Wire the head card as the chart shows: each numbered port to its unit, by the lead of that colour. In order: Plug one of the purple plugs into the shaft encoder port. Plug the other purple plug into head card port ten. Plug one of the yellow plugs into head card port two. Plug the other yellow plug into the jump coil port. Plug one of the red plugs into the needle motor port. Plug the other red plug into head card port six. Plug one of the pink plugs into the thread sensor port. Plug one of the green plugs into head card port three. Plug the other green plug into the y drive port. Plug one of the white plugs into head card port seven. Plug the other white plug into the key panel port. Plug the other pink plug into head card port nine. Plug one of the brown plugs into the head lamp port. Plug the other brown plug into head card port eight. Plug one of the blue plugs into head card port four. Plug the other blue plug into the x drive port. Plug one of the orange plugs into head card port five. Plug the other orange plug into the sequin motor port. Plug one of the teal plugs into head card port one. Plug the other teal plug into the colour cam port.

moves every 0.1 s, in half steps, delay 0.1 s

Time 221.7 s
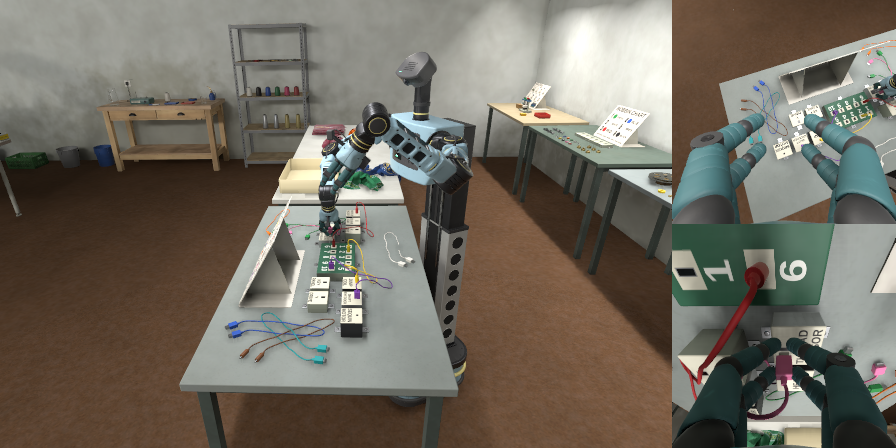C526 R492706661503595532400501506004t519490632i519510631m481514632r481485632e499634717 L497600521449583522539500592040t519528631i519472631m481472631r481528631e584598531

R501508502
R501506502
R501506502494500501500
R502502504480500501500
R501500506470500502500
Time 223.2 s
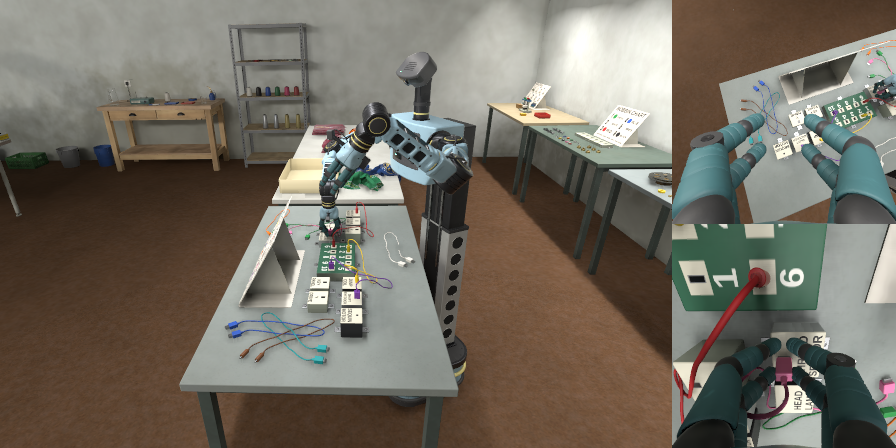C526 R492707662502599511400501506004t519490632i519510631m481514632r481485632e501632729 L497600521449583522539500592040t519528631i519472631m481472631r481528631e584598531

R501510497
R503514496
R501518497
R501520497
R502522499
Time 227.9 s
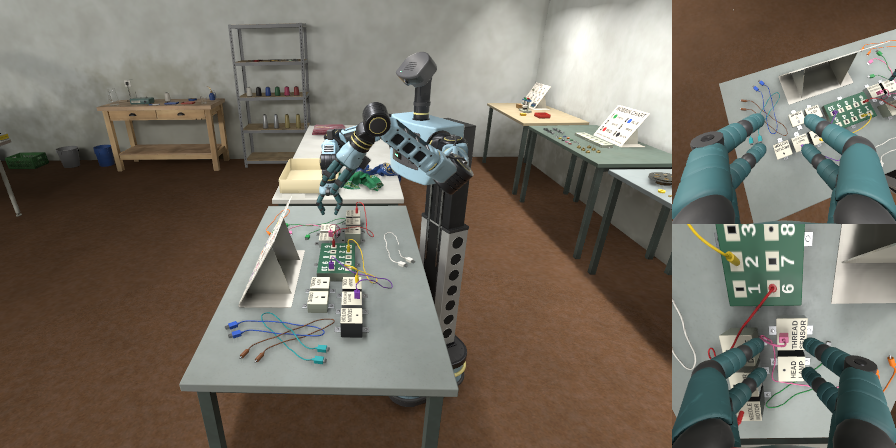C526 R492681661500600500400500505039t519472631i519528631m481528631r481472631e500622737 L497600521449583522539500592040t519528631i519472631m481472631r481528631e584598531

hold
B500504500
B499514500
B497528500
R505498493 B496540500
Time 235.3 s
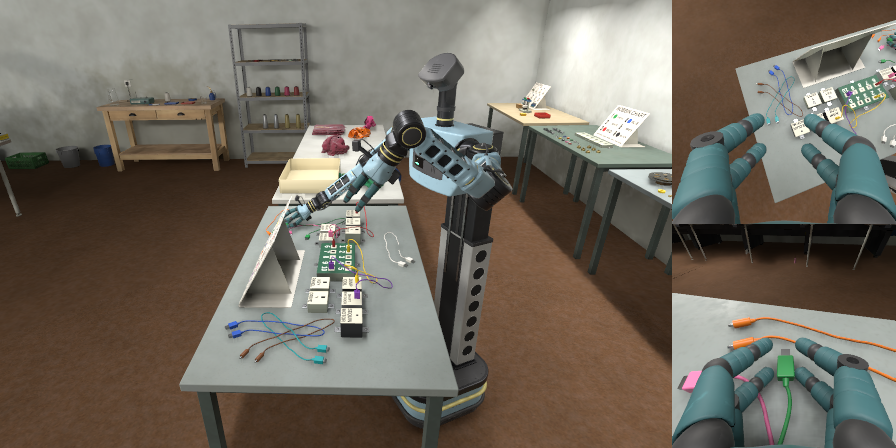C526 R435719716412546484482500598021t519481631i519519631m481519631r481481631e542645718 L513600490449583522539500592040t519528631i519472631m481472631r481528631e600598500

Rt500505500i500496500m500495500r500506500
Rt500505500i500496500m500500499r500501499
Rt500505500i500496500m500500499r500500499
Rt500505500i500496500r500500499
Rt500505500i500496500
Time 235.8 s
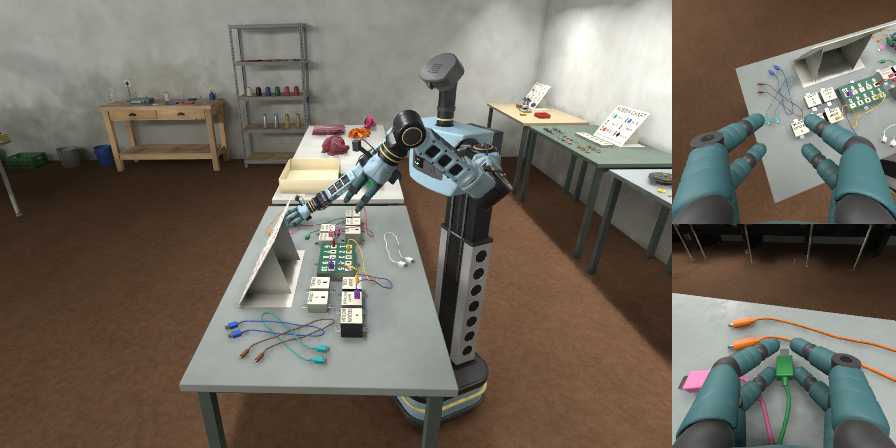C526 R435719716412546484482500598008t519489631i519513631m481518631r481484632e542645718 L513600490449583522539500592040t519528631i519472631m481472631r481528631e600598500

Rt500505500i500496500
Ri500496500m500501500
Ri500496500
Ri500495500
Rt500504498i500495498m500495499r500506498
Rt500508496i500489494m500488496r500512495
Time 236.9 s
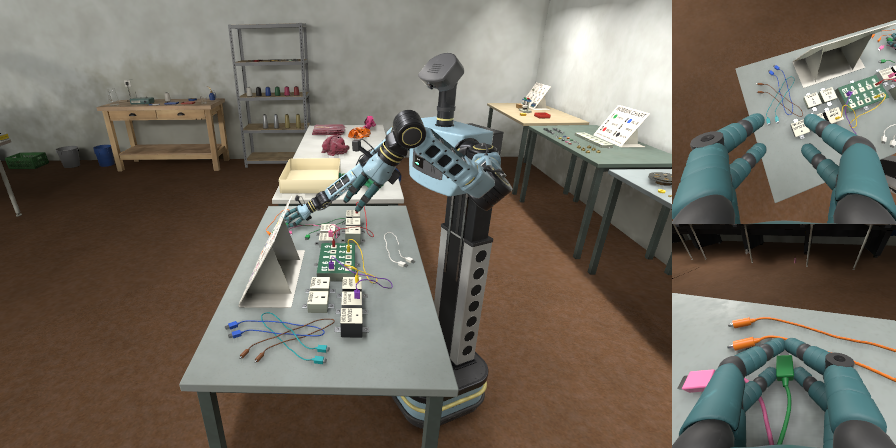C526 R435719716413546484482500598000t519493630i519508630m481517632r481485631e542645718 L513600490449583522539500592040t519528631i519472631m481472631r481528631e600598500

R501460502m500491499r500508499e511478530
R503448501m500490498r500509498e517470536
R504440498m500489497r500510497e519468537
R504452498m500488496r500511497
Rr500512496
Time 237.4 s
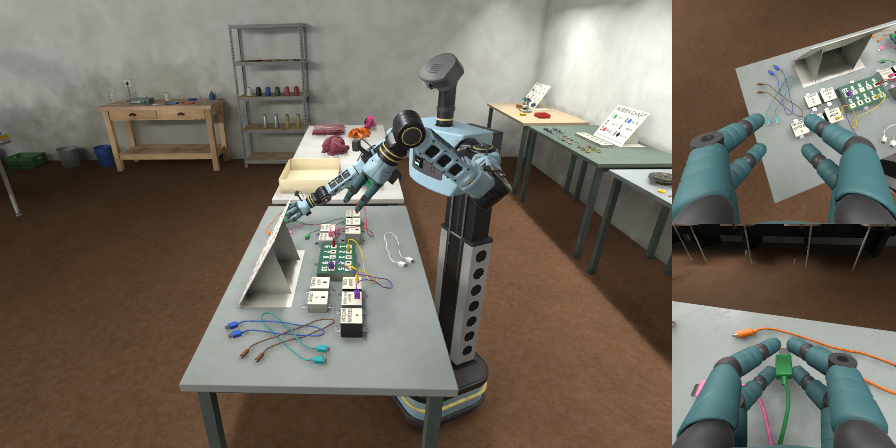C526 R435711716412546484482500598005t519489631i519511631m481516633r481484633e546641724 L513600490449583522539500592040t519528631i519472631m481472631r481528631e600598500

Rm500487495r500513496
Rm500486495r500514495
Rm500485494r500515494
Rm500484493r500516493
Rr500517493
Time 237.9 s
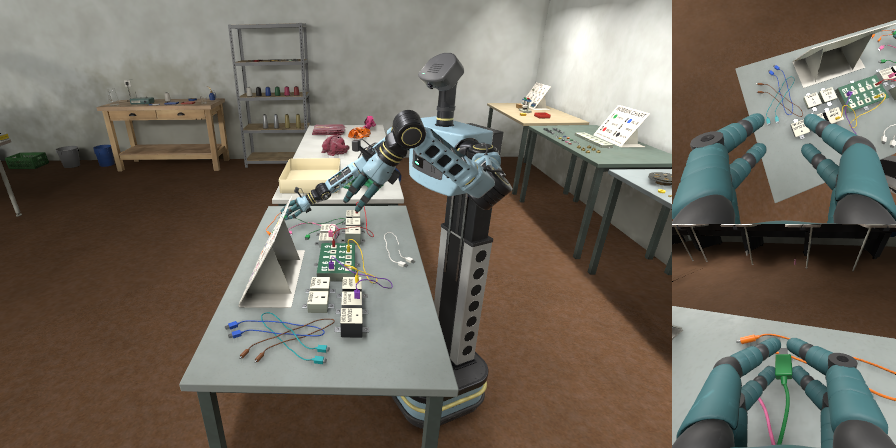C526 R435708716413546484482500598005t519489631i519511631m481515633r481484633e547639726 L513600490449583522539500592040t519528631i519472631m481472631r481528631e600598500

Rm500483492r500518492
R503496501m500482492
Rm500481491r500519491
Rr500520491
Rm500480491r500521491
Rm500479490r500522490
Rm500478490
Rr500523489
R508488494m500477489r500524489
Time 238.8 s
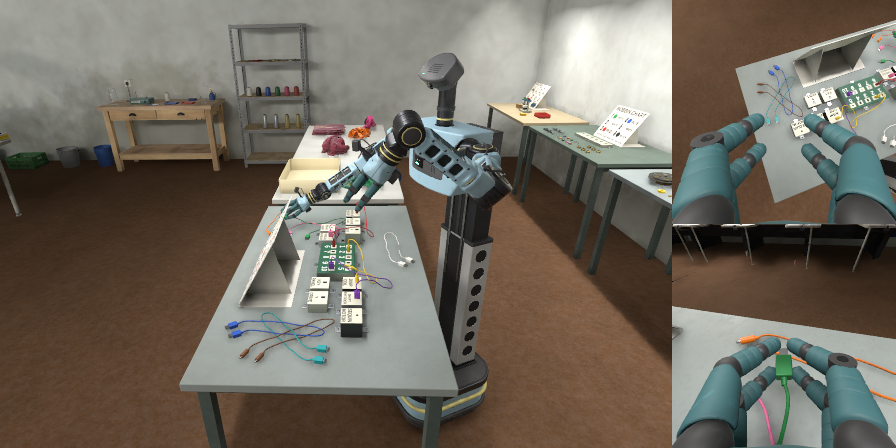C526 R435708716413546484482500598005t519489631i519511631m481515632r481485632e547639726 L513600490449583522539500592040t519528631i519472631m481472631r481528631e600598500

R513468482501500502500m500476488r500525488
R520438465499500503500m500475488
R528408449500500504500r500526488
R533386442498500505500m500474487r500527487
R536374440499500507500m500473487e581534496
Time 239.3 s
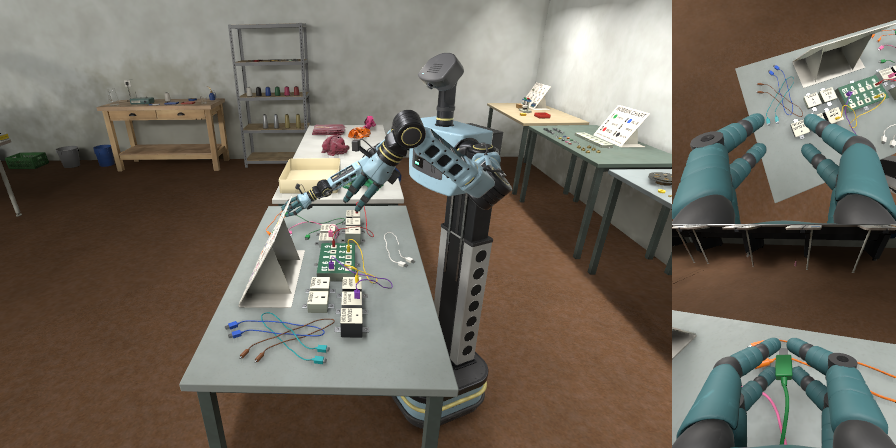C526 R438700711412545483482500598005t519489631i519511631m481515632r481485632e554641728 L513600490449583522539500592040t519528631i519472631m481472631r481528631e600598500

R536370440m500473486r500528485e568530492
R537372438501500506500m500472485r500529485
R537372438499500507500m500471485r500530484
R536374436
R536374436498500505500m500470484r500531483
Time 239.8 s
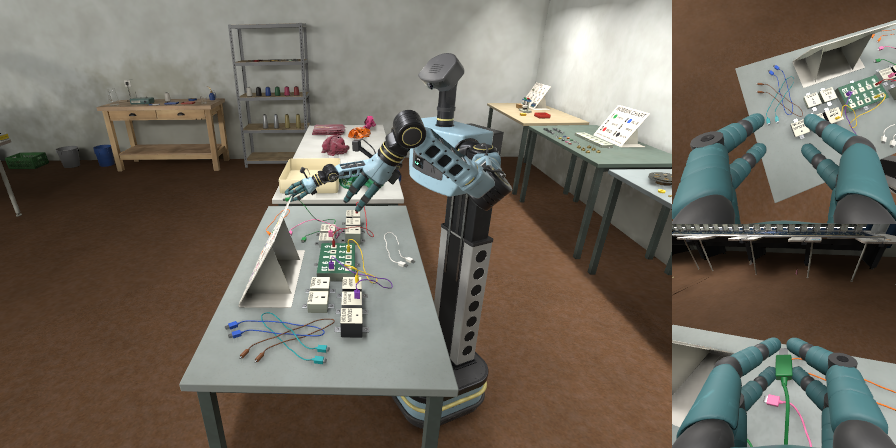C526 R445675699411542484482500598005t519489631i519511631m481515632r481485632e568647727 L513600490449583522539500592040t519528631i519472631m481472631r481528631e599598500

R535374434498500505500m500469483r500532483
R535372434498498505500
R535370437498498505500m500468483r500533482
R530368446499498507500m500467482r500534481
R525364457497500508500
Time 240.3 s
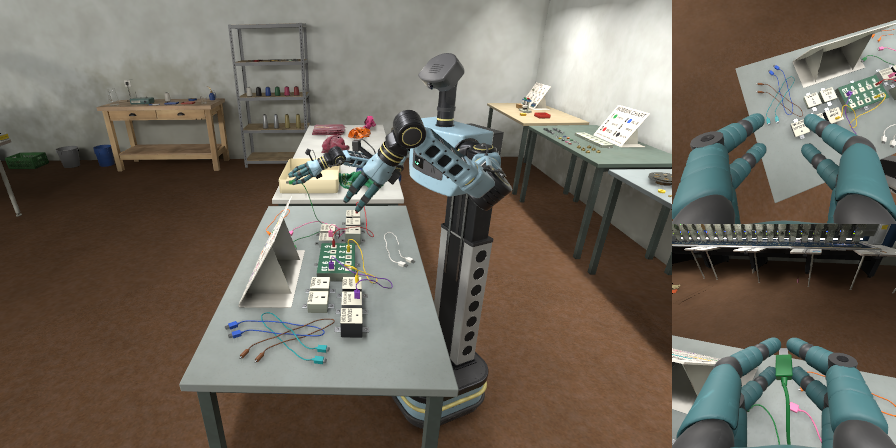C526 R452649686409539483482500598005t519489631i519511631m481515632r481485632e569648726 L513600490449583522539500592040t519528631i519472631m481472631r481528631e599598500

R517360473498500510500m500466481r500535481
R512356485497500511500r500535480
R508356494497500511500m500465480r500536480
R506354499497500511500m500464479r500536478
R504354500498500513500r500537478
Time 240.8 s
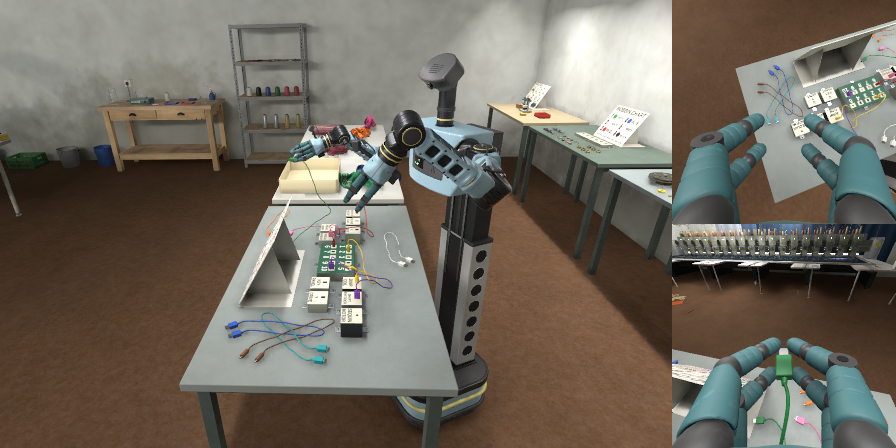C526 R456621680407533483482500598005t519489631i519511631m481515632r481485632e559643728 L513600490449583522539500592040t519528631i519472631m481472631r481528631e599598500

R505356502499500512500m500463478r500537477
R505356502499500512500r500538477
R505356502498500510500m500462477r500538476
R505354502497500511500
R505354502498500513500
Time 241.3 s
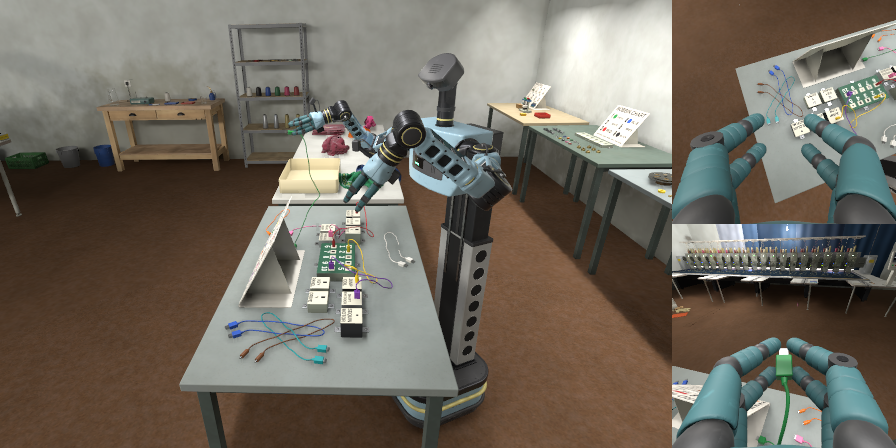C526 R456591680405526483482500598005t519489631i519511631m481515632r481485632e545628733 L513600490449583522539500592040t519528631i519472631m481472631r481528631e600598500

R506354503498500513500m500461476
R508354503498498513500r500539475
R507354501498498510500
R507354501497500508500
R505354502499500507500e531352495
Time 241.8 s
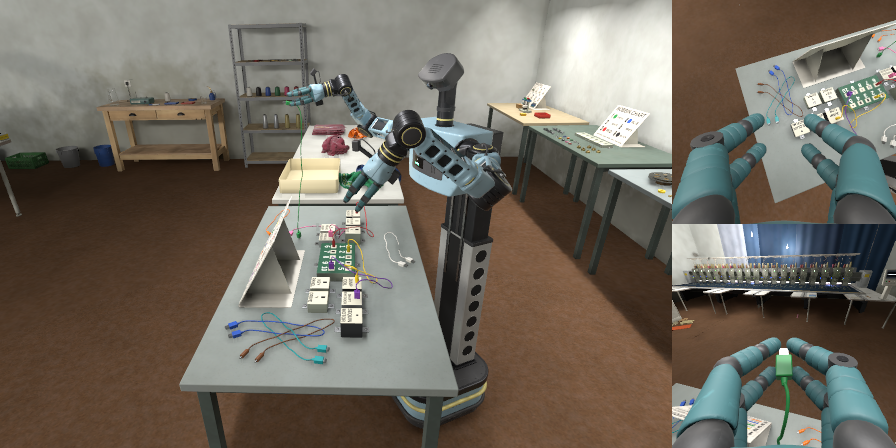C526 R456561680404519482482500598005t519489631i519511631m481515632r481485632e542602737 L513600490449583522539500592040t519528631i519472631m481472631r481528631e600598500

R505354502499500507500m500461476e531364482
R504370500498498510500m500461475e522396477
R506400499497498515500
R506436499498500517500
R505468502498500513500
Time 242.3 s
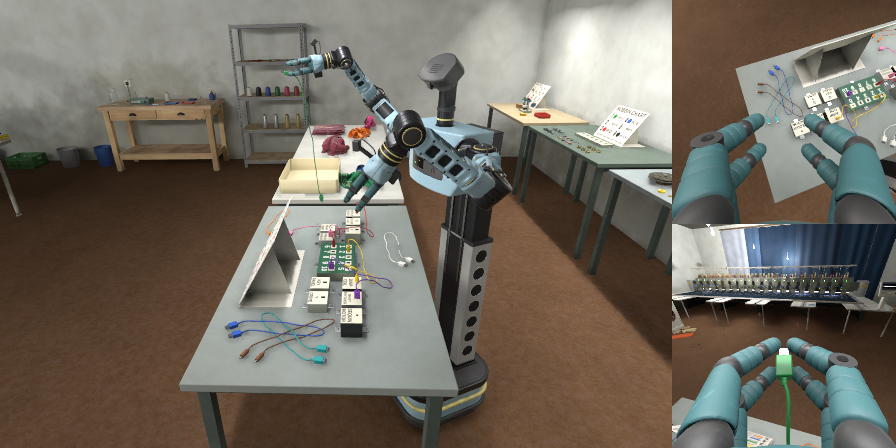C526 R457534680403514482481500598005t519489631i519511631m481515632r481485632e548576735 L513600490449583522539500592040t519528631i519472631m481472631r481528631e600598500

hold
hold
hold
hold
hold
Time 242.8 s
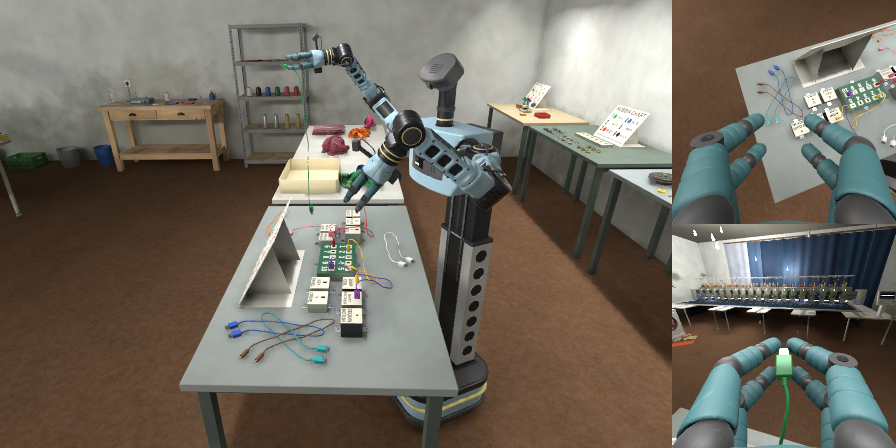C526 R457530680402509481481500598005t519489631i519511631m481515632r481485632e548575734 L513600490449583522539500592040t519528631i519472631m481472631r481528631e599598500

B500502498
B499507492
B498515483
B496523473
B495532464
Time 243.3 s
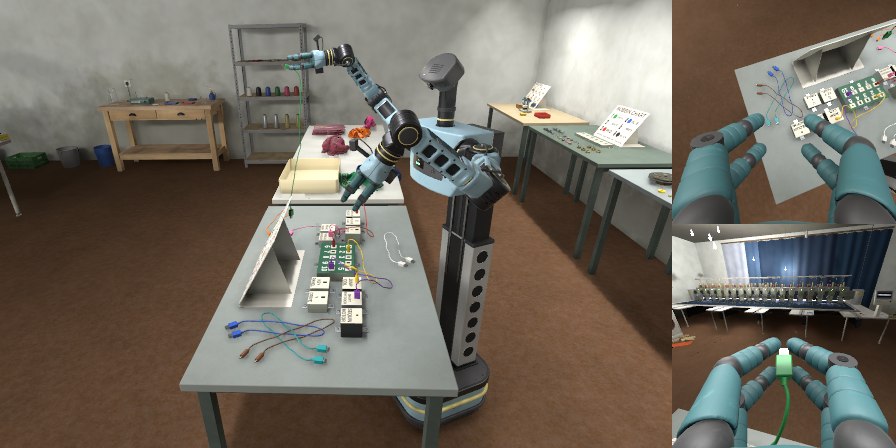C526 R459530682402509484484500599005t519489631i519511631m481515632r481485632e552575733 L511599491450583523541500591040t519528631i519472631m481472631r481528631e598598498

B495540455
B495547447
B494553439
B494558433
B494562428
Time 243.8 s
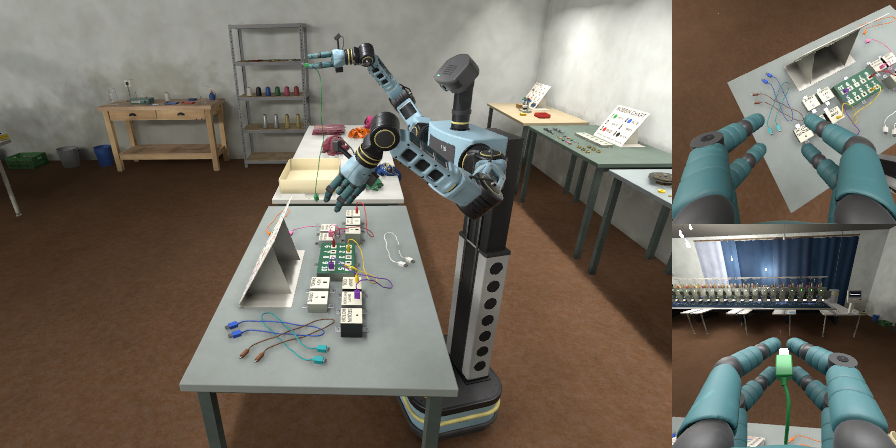C526 R481530687400508500500500600005t519489631i519511631m481515632r481485632e580575723 L499600490454583531556500583040t519528631i519472631m481472631r481528631e586598484

B494566425
B493568423
B493569421
B493569421
B494567423
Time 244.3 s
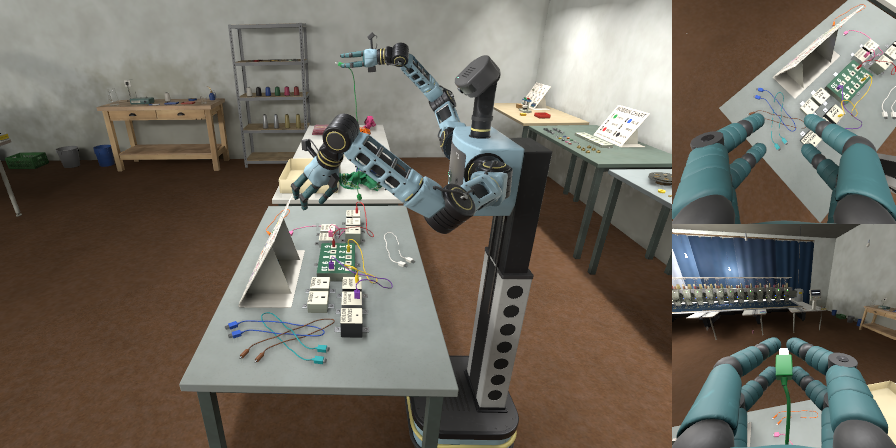C526 R515530689404508527527500596005t519489631i519511631m481515632r481485632e621575697 L481600494464583542576500565040t519528631i519472631m481472631r481528631e562598465

B494565427
R499500503 B494561430
B494557435
B495550442
B495544450
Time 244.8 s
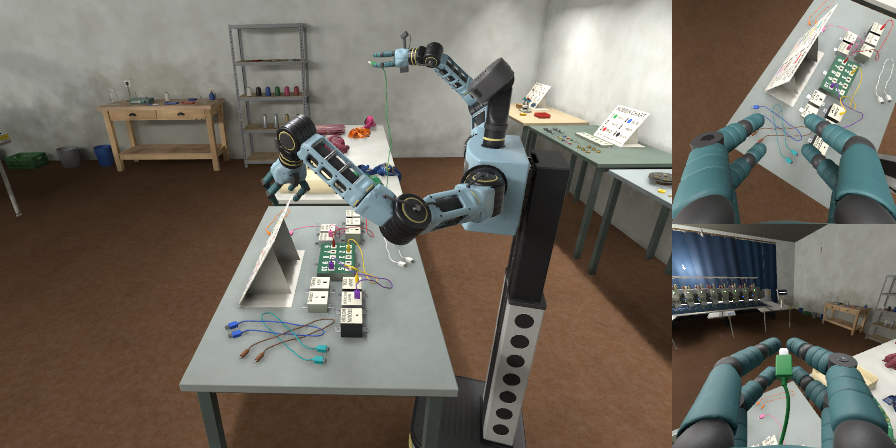C526 R547530681414509551551500586005t519489631i519511631m481515632r481485632e651575663 L463600502476583550590500543040t519528631i519472631m481472631r481528631e535598453

B495537457
B496529466
B497521476
B498512486
hold
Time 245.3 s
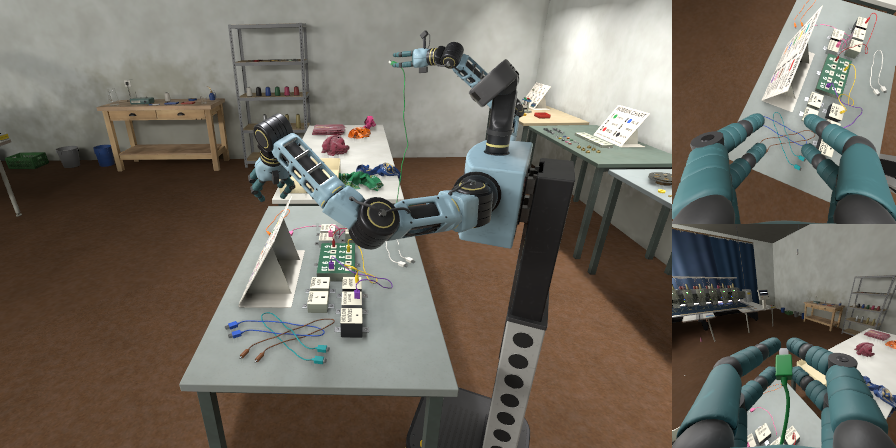C526 R563529674422508562563500578005t519489631i519511631m481515632r481485632e664575641 L455600508484583553595500530040t519528631i519472631m481472631r481528631e519598450

hold
hold
hold
hold
hold
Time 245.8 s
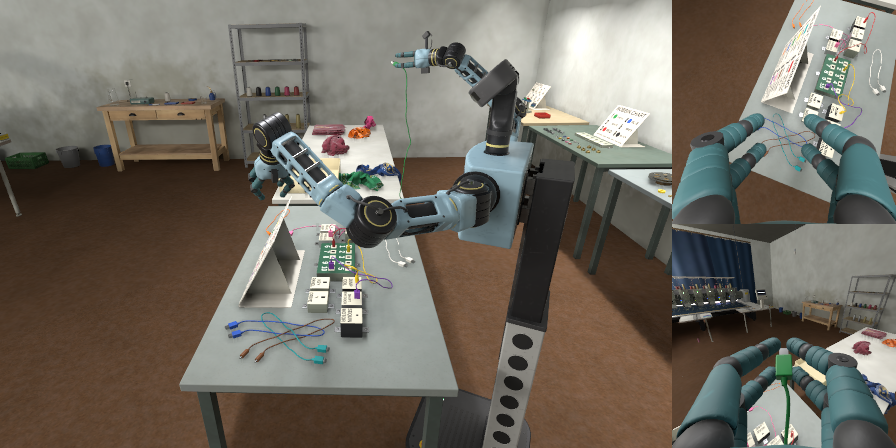C526 R565530675423509563563500577005t519489631i519511631m481515632r481485632e665575639 L455600510484583553596500529040t519528631i519472631m481472631r481528631e518598450

hold
R492498515
R479496538500502500500
R465496568500506500500
R457498590500510500500
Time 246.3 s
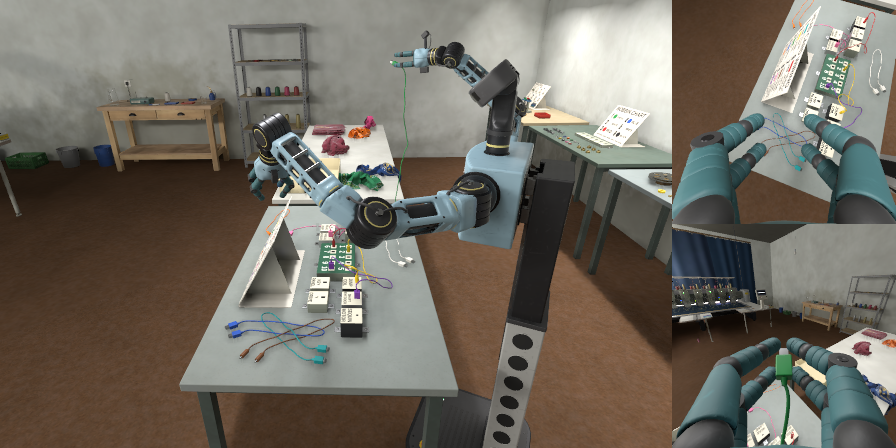C526 R563529676423509563564500577005t519489631i519511631m481515632r481485632e664574639 L455600510484583553596500529040t519528631i519472631m481472631r481528631e519598450

R453500604500514500500
R452500611500516500500
R452498611501518502500
R454498610503516501500
R461500597503512501500
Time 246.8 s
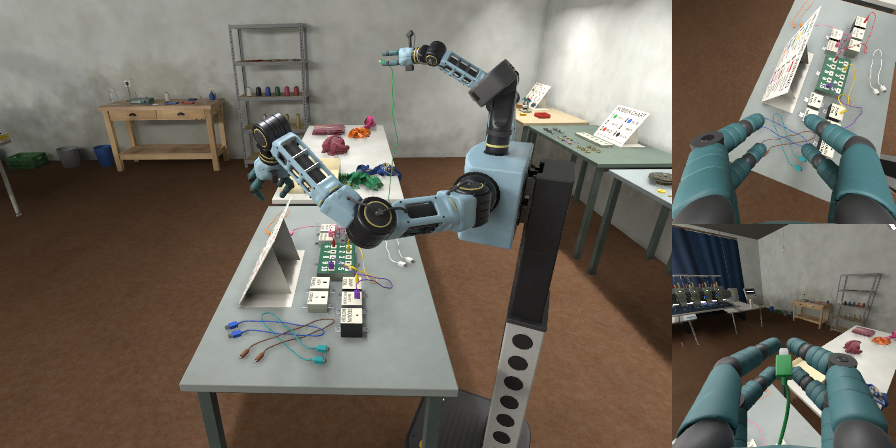C526 R553529697429510570570500571005t519489631i519511631m481515632r481485632e655564637 L455600510484583553596500529040t519528631i519472631m481472631r481528631e519598450

R468502578
R483520550500504500500
R492540524496502497500
R500568509493502495500e506522515
R503588501489502492500
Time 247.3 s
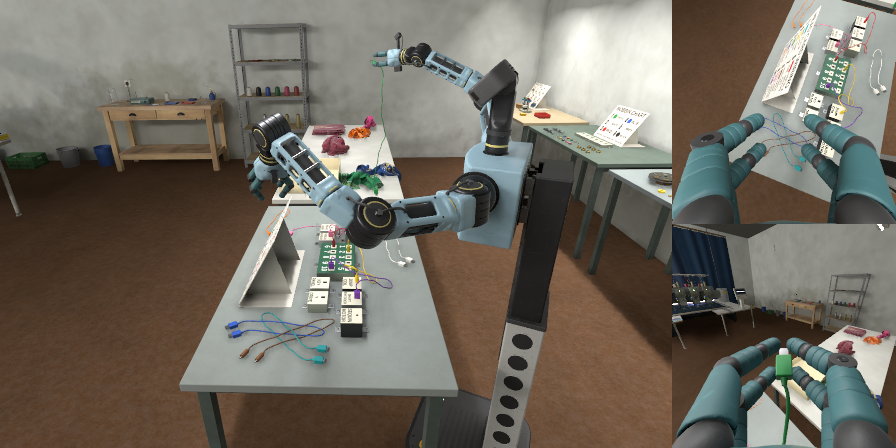C526 R547532712433510573574500568005t519489631i519511631m481515632r481485632e644560637 L455600510484583553596500529040t519528631i519472631m481472631r481528631e519598450

R503604501487500489500
R500610500486500487500
R497610495486500487500
R498610488484500486500
R500608478484500486500
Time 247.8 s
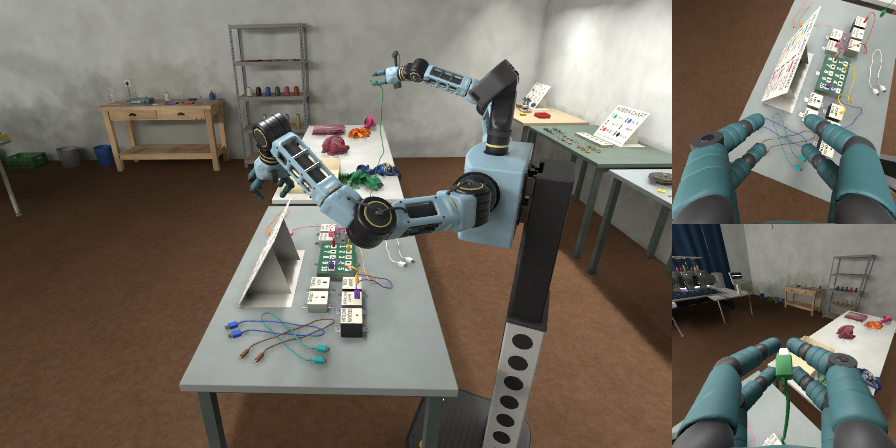C526 R546552713435521573574500567005t519489631i519511631m481515632r481485632e648566641 L455600510484583553596500529040t519528631i519472631m481472631r481528631e519598450

R500606470483500484500
R498604462483500484500e508524511
R497600456481500485500
R499598451481500485500
R500598448481500485500
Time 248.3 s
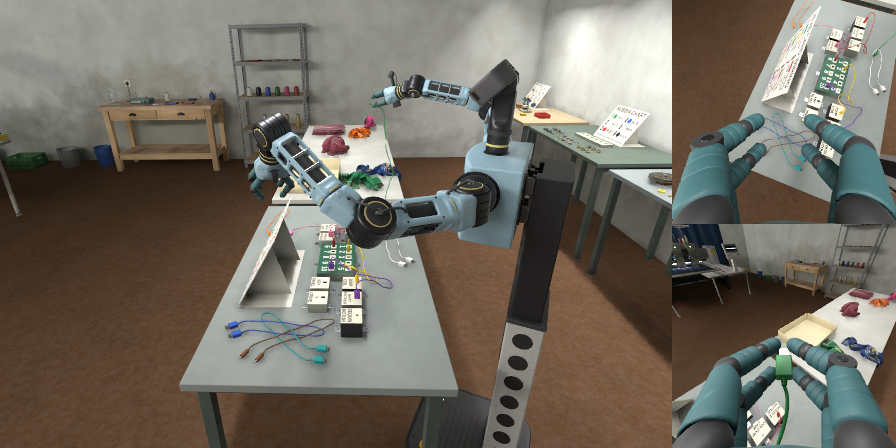C526 R546575707438536570574500567005t519489631i519511631m481515632r481485632e651571643 L455600510484583553596500529040t519528631i519472631m481472631r481528631e519598450

R503596444483498484500
R502594440483498484500
R504592439483500484500
R504592439483500484500
R502592440483500484500
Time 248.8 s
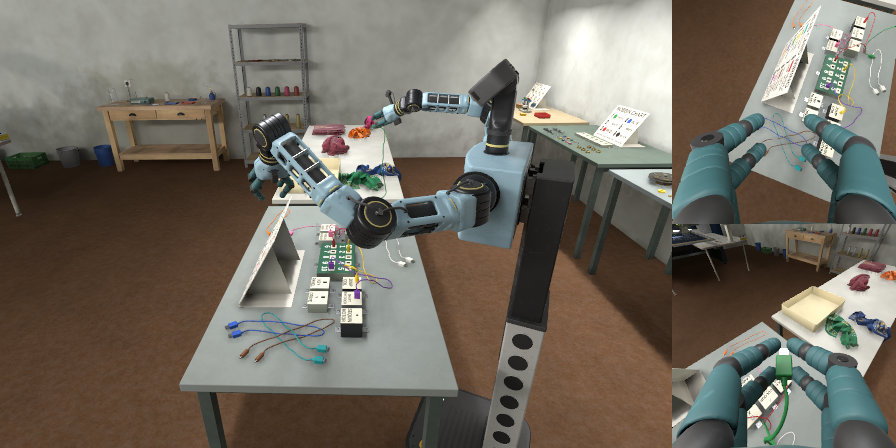C526 R546595696442550564574500567005t519489631i519511631m481515632r481485632e653575644 L455600510484583553596500529040t519528631i519472631m481472631r481528631e519598450

R502594440483500484500
R503592437483500484500
R504592439484500486500e485506506
R506594438484498486500
R504594439484498486500
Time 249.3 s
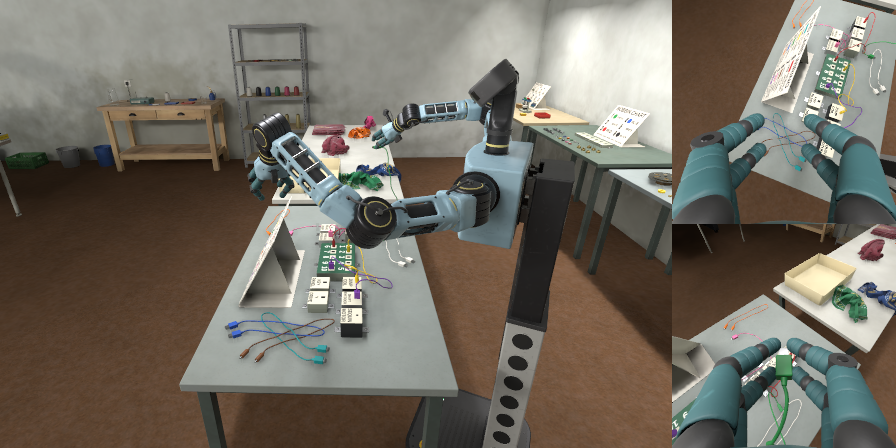C526 R546614684448563558574500567005t519489631i519511631m481515632r481485632e651575645 L455600510484583553596500529040t519528631i519472631m481472631r481528631e519598450

R504594439483500484500
R504592439484500486500
R503580446485500488500
R505564457488500490500
R504538473
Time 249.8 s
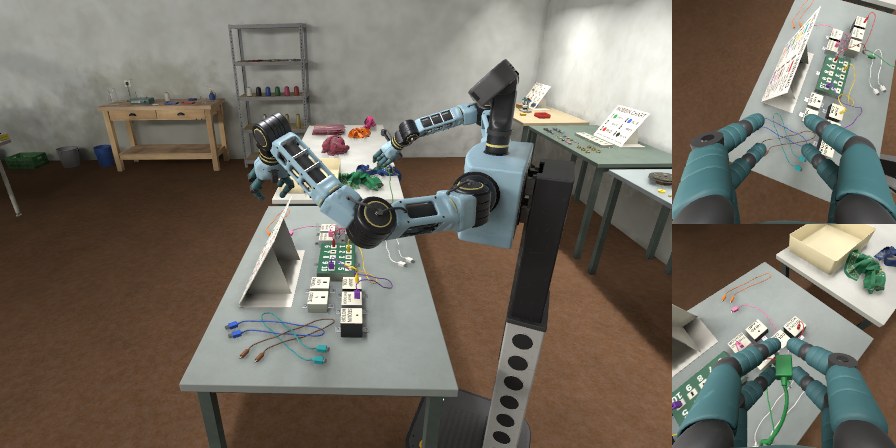C526 R546634671455573551574499567005t519489631i519511631m481515632r481485632e646575645 L455600510484583553596500529040t519528631i519472631m481472631r481528631e519598450

R504518487
R504506495497500499500
R504500498
hold
hold
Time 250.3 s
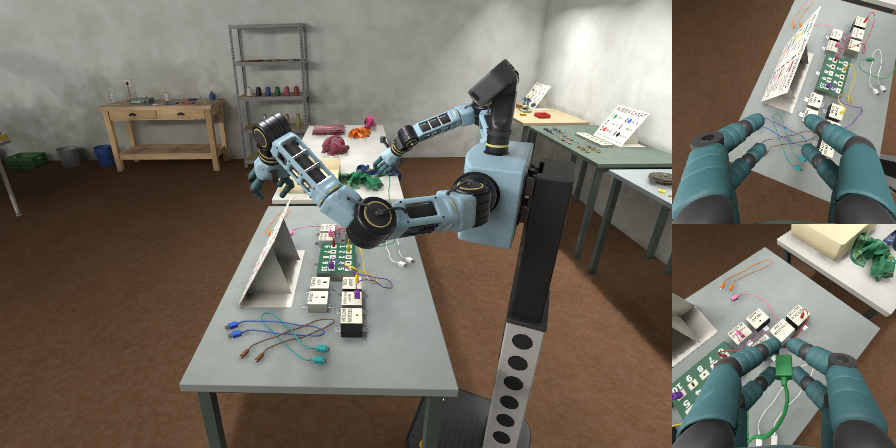C526 R547639668457576548574500567005t519489631i519511631m481515632r481485632e644575646 L455600510484583553596500529040t519528631i519472631m481472631r481528631e519598450

hold
hold
hold
hold
hold
